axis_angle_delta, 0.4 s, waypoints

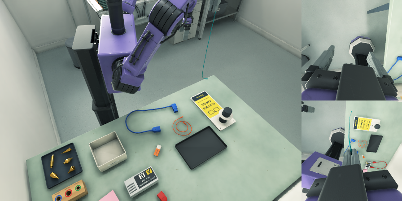R 462 -43 565, 0 0 -100, 64 -77 0, 5. L 456 283 248, 0 0 -100, 0 -100 0, 94. Base. Camera 105 -786 921, 8 62 -78, 99 -12 0

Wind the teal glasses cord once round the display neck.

right position: -0.1 -0.1 0.1; rotation: 0.50 -0.86 -0.06 0.1; gripper: 0.0
left position: 0.0 -0.1 0.0; rotation: 0.69 -0.73 -0.03 0.1
base: 2.4 0.1 3.1
